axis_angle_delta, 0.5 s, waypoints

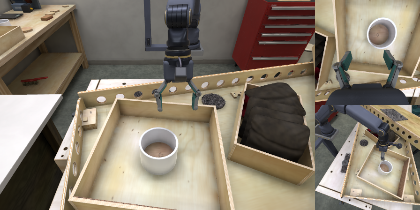R 716 -125 206, 29 3 -96, 0 -100 -3, 84. Camera 1089 -187 544, -75 1 -66, 2 100 0

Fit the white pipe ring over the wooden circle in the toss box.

position: -0.9 0.0 1.0; rotation: 0.13 0.98 0.15 0.3; gripper: 9.6
